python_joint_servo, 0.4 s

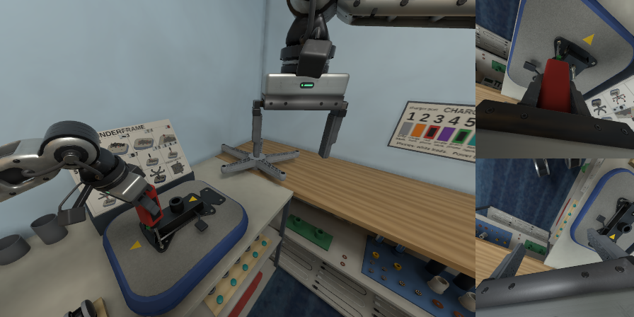R joints 134 25 -103 90 -50 98 -117, 394 -84 432, 0 0 -100, 0 100 0, 110. L joints 74 66 -60 123 -99 89 -147, 424 242 258, 33 -13 -93, 37 93 0, 42. Torso joints 385. Base. Head 2 27. Camera 131 2 548, 89 3 -46, 3 -100 0
right.servo_j([2.344, 0.434, -1.794, 1.566, -0.878, 1.702, -2.042])
right.gripper.move(0.110)
left.servo_j([1.287, 1.147, -1.039, 2.148, -1.720, 1.558, -2.573])
left.gripper.move(0.042)
torso.move(0.385)
base.move(0.000, 0.000, 0.000)
head.move(0.031, 0.474)

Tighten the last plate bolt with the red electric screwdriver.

right.servo_j([2.344, 0.431, -1.794, 1.562, -0.877, 1.704, -2.044])
left.servo_j([1.278, 1.148, -1.045, 2.149, -1.728, 1.550, -2.574])
left.gripper.move(0.032)
